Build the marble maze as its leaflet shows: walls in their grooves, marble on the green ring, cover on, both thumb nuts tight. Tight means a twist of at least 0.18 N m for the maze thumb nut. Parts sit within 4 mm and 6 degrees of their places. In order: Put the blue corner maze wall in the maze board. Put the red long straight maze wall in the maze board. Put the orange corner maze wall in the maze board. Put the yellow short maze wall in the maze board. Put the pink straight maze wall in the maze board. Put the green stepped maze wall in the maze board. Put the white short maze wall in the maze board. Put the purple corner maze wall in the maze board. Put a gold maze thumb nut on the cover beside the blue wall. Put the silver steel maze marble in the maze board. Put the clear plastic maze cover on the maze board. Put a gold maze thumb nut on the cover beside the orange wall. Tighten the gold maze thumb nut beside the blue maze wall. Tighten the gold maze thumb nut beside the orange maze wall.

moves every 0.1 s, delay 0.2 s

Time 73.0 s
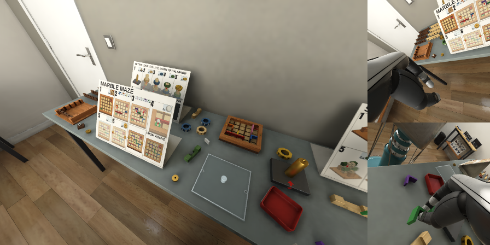C541 R626595268501600500400501508000t515538624i516555626m506543568e623544206 L376541270500600500524500403007t515469624i516438625m506456574e363545199 E486541

R453493527500507501500
R451499529500507501500
R451500529500506501500
R450500529500506501500
R450500529501507501500e508500526
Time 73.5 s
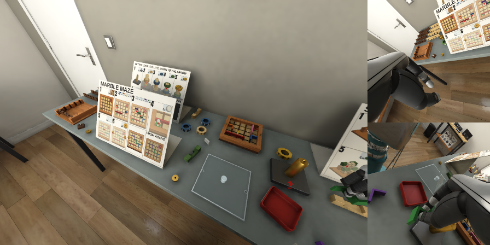C541 R605587280501600499402501520000t515538624i516555626m506543568e624542208 L376541270500600500524500403007t515469624i516438625m506456574e363545199 E486541

R450500529501507501500e509500530
R451500529501507500500e509498536
R451500529501507500500
R450501529501506501500
R450500530501506501500
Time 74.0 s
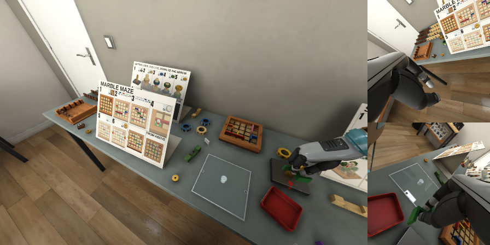C541 R579587295501600499405501532000t515538624i516555626m506543568e629540223 L376541270500600500524500403007t515469624i516438625m506456574e363544199 E486541

R452500532501507501500
R455500535501507501500
R469500540501507501500
R492500548501506500500
R512500552501505500500
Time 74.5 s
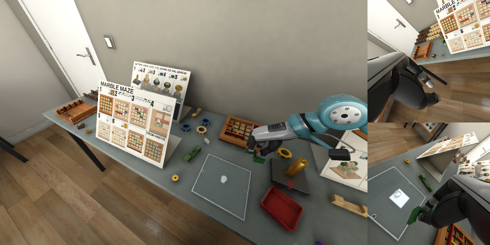C541 R555587312500600499409501542000t515538624i516555626m506543568e629538252 L376541270500600500524500403007t515469624i516438625m506456574e363544199 E486541

R523500552
R527500551
R528500551
R527500550
R527501550e484499530
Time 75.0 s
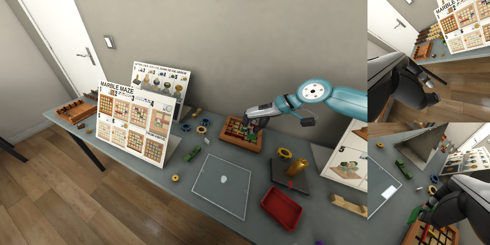C541 R563587338500600499412500547000t515538624i516555626m506543568e624539269 L376541270500600500524500403007t515469624i516438625m506456574e363545199 E486541

R525508546
R522520540
R515532527
R508537513
R502535503
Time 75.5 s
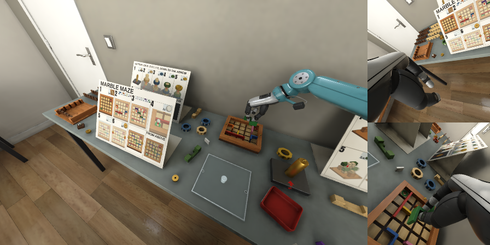C541 R575592362500600499412500547000t515538624i516555626m506543568e616540283 L376541270500600500524500403007t515469624i516438625m506456574e363544199 E486541

R500529500
R500519500500500500500
hold
R500501500
hold
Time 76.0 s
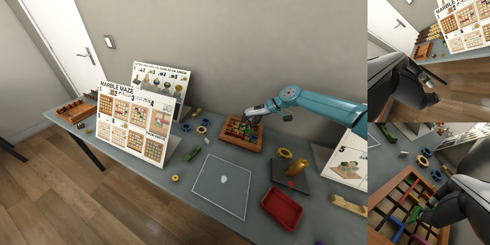C541 R577607364500600500412500547000t515538624i516555626m506543568e613546287 L376541270500600500524500403007t515469624i516438625m506456574e363544199 E486541

hold
R501500500501502502500
R501500500502505504500
R501501499502506505500
R501501499502505505500
R501501500501503504500
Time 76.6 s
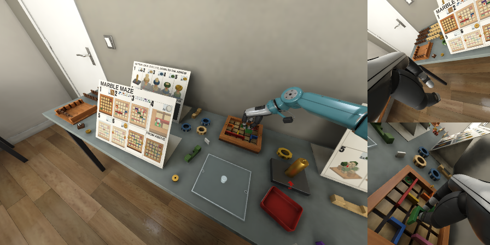C541 R577607364496600501414496551000t515538624i516555626m506543568e614546286 L376541270500600500524500403007t515469624i516438625m506456574e363544199 E486541

R500501500
R499503500
R500505500
R500506500
R501506500
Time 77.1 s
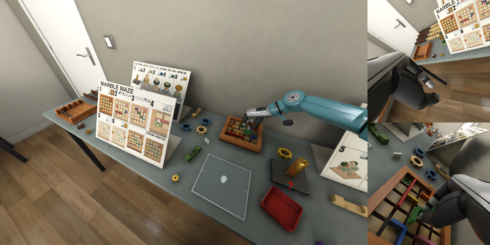C541 R576608364492600503416492554000t515538624i516555626m506543568e615547284 L376541270500600500524500403007t515469624i516438625m506456574e363544199 E486541

R501506500
R501505500
R500505500
R500504499
R500504499
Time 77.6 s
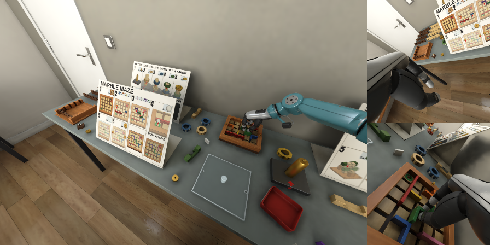C541 R577611364492600503416492554000t515538624i516555626m506543568e615548284 L376541270500600500524500403007t515469624i516438625m506456574e363544199 E486541

R500503500
R499502500
R500502500
hold
hold
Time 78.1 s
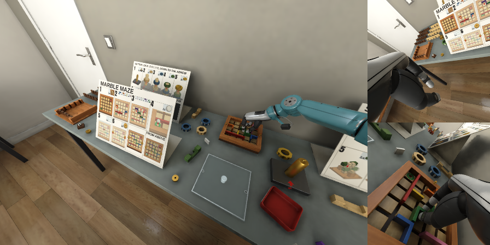C541 R577612363492600503416492554000t515538624i516555626m506543568e615548284 L376541270500600500524500403007t515469624i516438625m506456574e363544199 E486541

hold
Rt501502499i500497499
Rt500501500i500499500
Rt500499500i500501500
Rt500498500i500502500
Rt500498500i500503500
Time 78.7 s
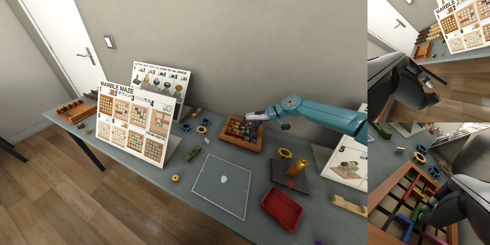C541 R577613363492600503416492554000t515537624i516555626m506543568e615549284 L376541270500600500524500403007t515469624i516438625m506456574e363544199 E486541

R499498500t500497500i500503500
R498488500t500495500i499506500m500500502
R496478499500498500500t500497500m500499503
R487477497500491499500t500498500m500499504e498491504
R476483495499483498500m500500502e491493512
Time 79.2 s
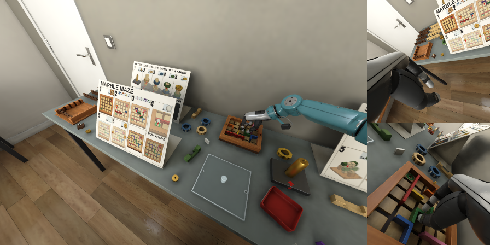C541 R577611363492600503416492554003t515533624i516559626m506543568e615548284 L376541270500600500524500403007t515469624i516438625m506456574e363544199 E486541

R465490493499477498500m500500502
R459496491499474498500m500501502
R456499490500472498500i500500499
R455500490500472498500
R455500490500472498500m500500501
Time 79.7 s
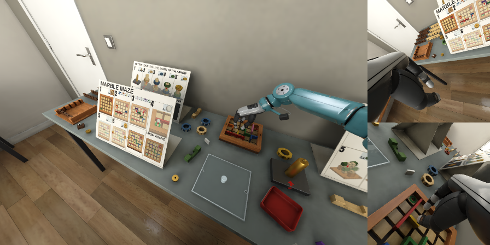C541 R563603360494600500403495525006t515532624i515563626m506543573e610546290 L376541270500600500524500403007t515469624i516438625m506456574e363544199 E486541

R455500491500472498500e467500525
R456501490501472498500e465499524
R457501490501473499500e464500522
R462503491501475499500
R468506493501479499500
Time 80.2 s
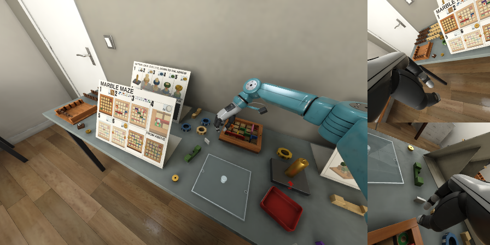C541 R539603355499600499403498474006t515532624i516562625m506543574e594547303 L376541270500600500524500403007t515469624i516438625m506456574e363544199 E486541

R479511495501487499500
R490515497
R497511499
hold
hold
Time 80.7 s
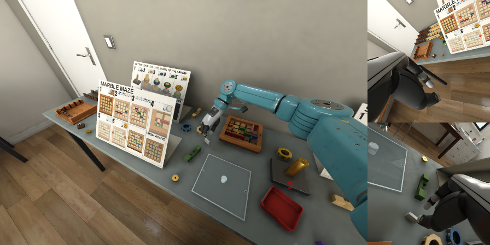C541 R526608352500600501416501446006t515532624i516562625m506543574e581550309 L376541270500600500524500403007t515469624i516438625m506456574e363544199 E486541

hold
hold
R500506500499499500500
R500512500
R500515500
R501514500
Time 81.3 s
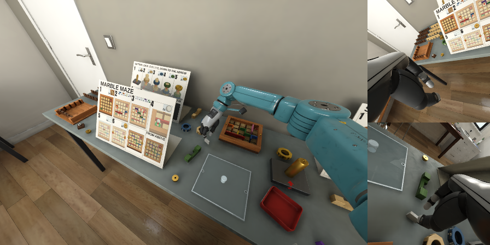C541 R525609352500600500416500446006t515532624i516562625m506543574e580551309 L376541270500600500524500403007t515469624i516438625m506456574e363545199 E486541

R500513500
R500512500
R500507500
hold
R500500500
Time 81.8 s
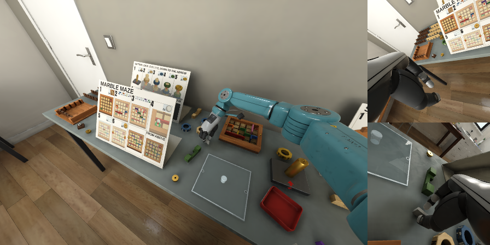C541 R525617352500600500416500446006t515532624i516562625m506543574e578554309 L376541270500600500524500403007t515469624i516438625m506456574e363545199 E486541

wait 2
Rt500505500i500497501
hold
Rt500505500i500495500
Rt500505500i501493500
Rt500505500i501494500
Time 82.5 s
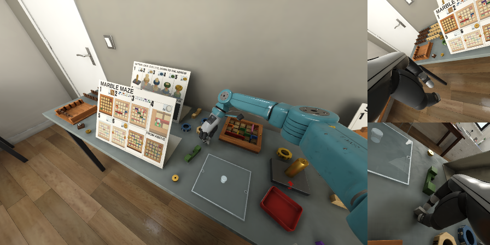C541 R525617352500600500416500446001t515536624i516560626m506543574e578555309 L376541270500600500524500403007t515469624i516438625m506456574e363545199 E486541

Rt500505500i501494500
Rt500503499i500495498
Rt501504498i501494498m500500497
R500493500
R500479500500501500500i501496498m500500497
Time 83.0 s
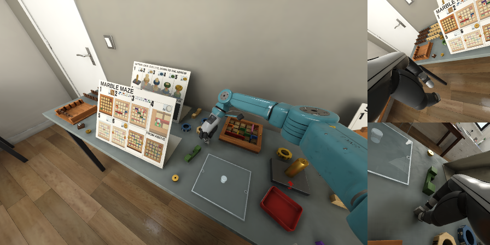C541 R525617352500600500416500446000t515538625i516555626m506543574e578555309 L376541270500600500524500403007t515469624i516438625m506456574e363545199 E486541

R506467503500507500500m500500497e515482498
R516463507500515500500e525479493
R529470512500522500500e531484489
R542483518500525501500e531491486
R550495521500525501500e528496485
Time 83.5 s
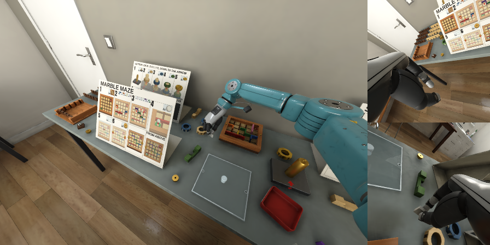C541 R530604354500600500409500458000t515538624i516555625m506544570e584548308 L376541270500600500524500403007t515469624i516438625m506456574e363544199 E486541

R552499523500525500500
R552500522500525500500
R552500522500526500500
R553501522500526499500
R552501522500525499500
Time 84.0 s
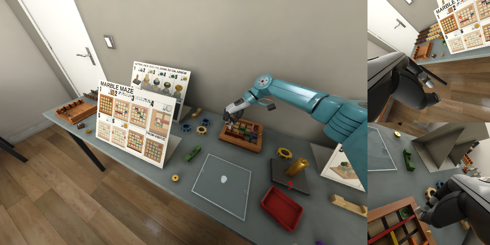C541 R556601365499600500400499504000t515538624i516555625m506544569e598546301 L376541270500600500524500403007t515469624i516438625m506456574e363544199 E486541

R547501520500523500500e505497496
R541504517501520500500
R530508513501515499500
R518515508500508499500
R507514504
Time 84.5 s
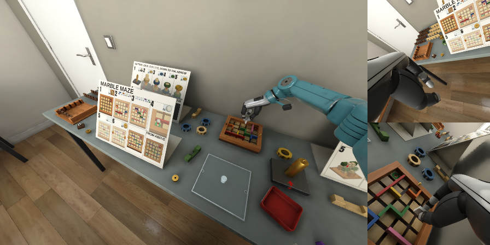C541 R581602375499600500410499544000t515538624i516555625m506544569e602546298 L376541270500600500524500403007t515469624i516438625m506456574e363544199 E486541

R502508501
hold
hold
hold
R501501501502504501500
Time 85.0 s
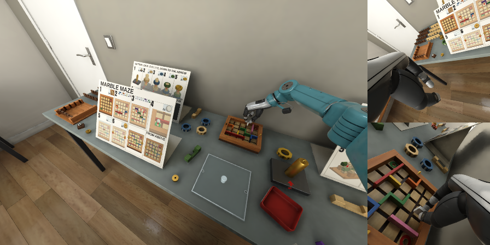C541 R584607376500600500412500548000t515538624i516555625m506544569e600548299 L376541270500600500524500403007t515469624i516438625m506456574e363544199 E486541

R501502501504506502500
R501502500503505501500
hold
R500503500
R501505500
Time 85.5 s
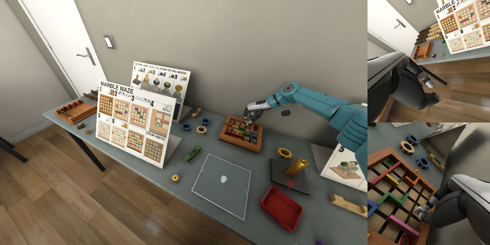C541 R584607377499600503415497553000t515538624i516555625m506544569e604548296 L376541270500600500524500403007t515469624i516438625m506456574e363544199 E486541

R500506500
R500506500
R500506500
R500506500
R500505501
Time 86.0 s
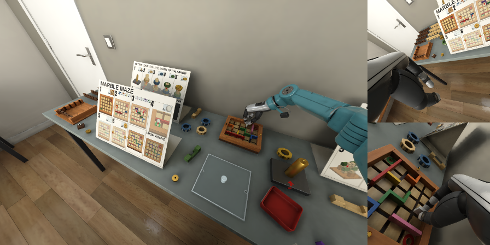C541 R584610377499600503415497553000t515538624i516555625m506544569e604549296 L376541270500600500524500403007t515469624i516438625m506456574e363544199 E486541

R500504501
R500503500
R500503500
R500503500
hold
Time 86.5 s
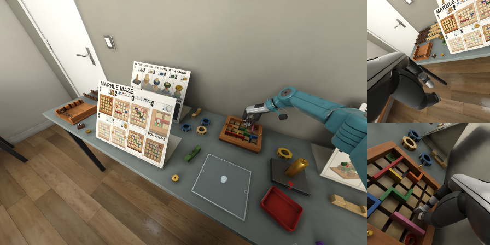C541 R584612377499600503415497553000t515538624i516555625m506544569e603551296 L376541270500600500524500403007t515469624i516438625m506456574e363544199 E486541

R500501500
hold
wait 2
R500500500500499501500t501502500i500498500m500500499
Rt501500500i500499500m500500499
R500500500500500500500t500499500i500501500m500500501
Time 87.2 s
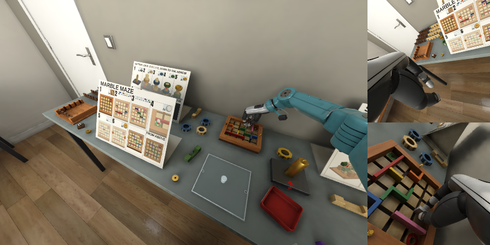C541 R584613377499600503415497553000t515538624i516555625m506544569e602551296 L376541270500600500524500403007t515469624i516438625m506456574e363544199 E486541

Rt500498500i500502500m500500501
Rt500498500i500503500
R500498500t500497500i500503500
R500487499t500496500i499505500m500500502
R498474496t500496500
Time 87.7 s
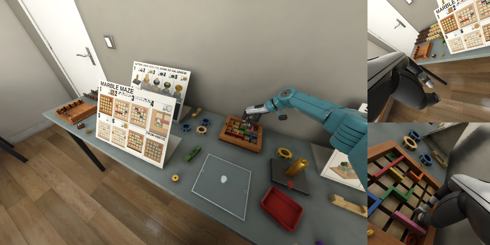C541 R584613377498600503415497553000t515536625i516557626m506544570e602551297 L376541270500600500524500403007t515469624i516438625m506456574e363544199 E486541

R493466485m500500502
R487465474499500500500m500500502e528479475
R483468465m500500502
R481471461498500499500m500500502
R480473460
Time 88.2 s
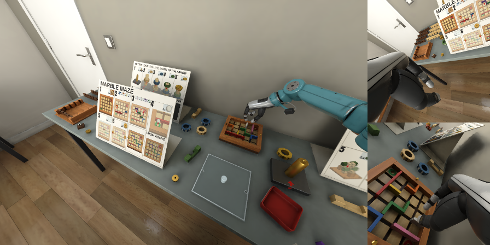C541 R581600371499600503415497553006t515531625i516562626m506544572e610545290 L376541270500600500524500403007t515469624i516438625m506456574e363545199 E486541

R480474462498500500500
R483477466
R486481470
R489485477499500500500
R491489483
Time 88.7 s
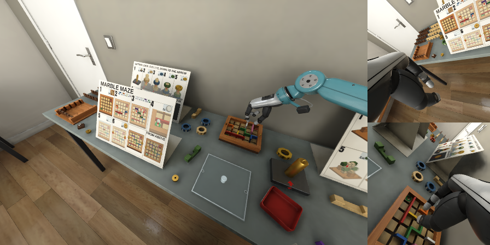C541 R572587353500600501415499553007t515531625i515562626m506544574e621539275 L376541270500600500524500403007t515469624i516438625m506456574e363545199 E486541

R495493491
hold
R500500500
hold
hold
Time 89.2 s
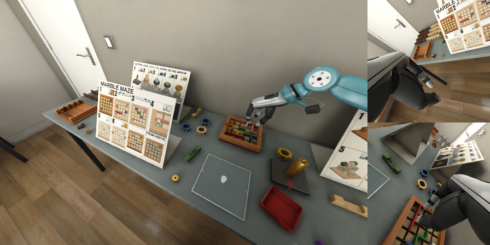C541 R568581344500600501415500553007t515531625i515562626m506544574e623539271 L376541270500600500524500403007t515469624i516438625m506456574e363545199 E486541

B500500498
B500499491
B500497481
B500496470
B499494461
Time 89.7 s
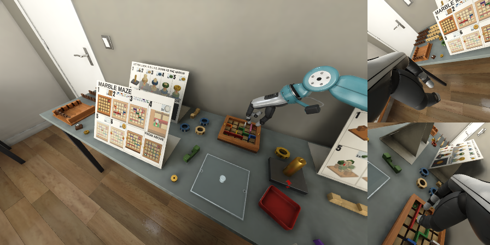C541 R568581344500600501415500553007t515531625i515562626m506544574e623539272 L376541270500600500524500403007t515469624i516438625m506456574e363545198 E486541

B499493453
B499492445
B499492438
B499491432
B498490428
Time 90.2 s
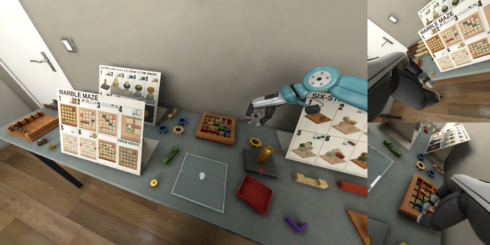C541 R568581344500600501415500553007t515531625i515562626m506544574e621539273 L376541270500600500524500403007t515469624i516438625m506456574e363544196 E486541

B498489424
B498489422
B499489421
B499489422
B498490424
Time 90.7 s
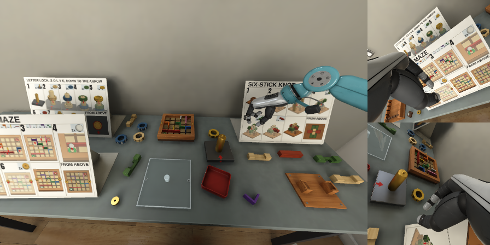C541 R568581344500600501415500553007t515531625i515562626m506544574e621539274 L376541270500600499524499403007t515469624i516438625m506456574e363544195 E486541

B498490427
B499490431
B499491437
B499492443
B499493451
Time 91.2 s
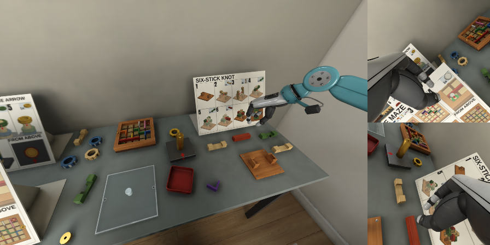C541 R568581344500600501415500553007t515531625i515562626m506544574e621539273 L376541270500600499524499403007t515469624i516438625m506456574e363544196 E486541

B499495459
B499496468
B500497478
B500498488
hold
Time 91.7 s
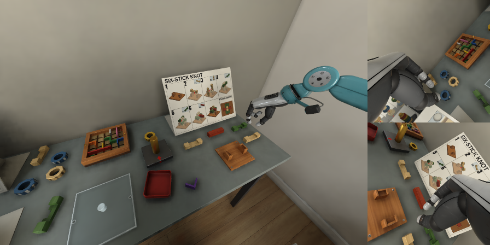C541 R568581344500600501415500553007t515531625i515562626m506544574e623539272 L376541270500600500524500403007t515469624i516438625m506456574e363544198 E486541

hold
hold
hold
hold
hold
Le500502504
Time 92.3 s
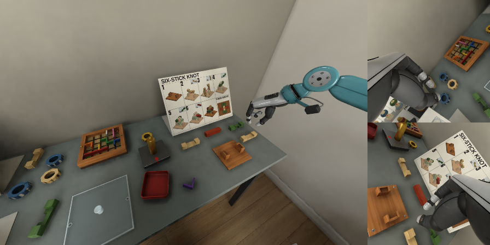C541 R568581344500600500415500553007t515531625i515562626m506544574e623539271 L376541270500600500524500403007t515469624i516438625m506456574e363545199 E486541

hold
L501500500e500505509
L510505502500501500500e500508512
L522511505500502500500
L534517508500509500500
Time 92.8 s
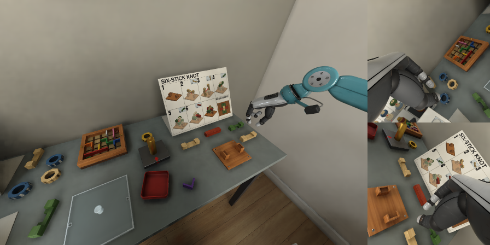C541 R568581344500600501415500553007t515531625i515562626m506544574e623539271 L376542270500600500524500403007t515469624i516438625m506456574e363546201 E486541

L542520509500517500500
L546522510500522500500
L549523511500524499500
L548522513500525499500e500502516
L547521516501525499500e501511528
